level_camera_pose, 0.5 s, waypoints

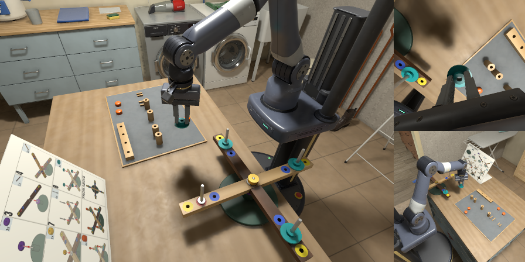R -40 455 554, 0 100 1, -100 0 7, 22. Base. Camera 636, 1 67 74, 100 -2 0
R490614389500600501400500507022 B500500500

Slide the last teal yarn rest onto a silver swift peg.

R502608342500600501405500469000
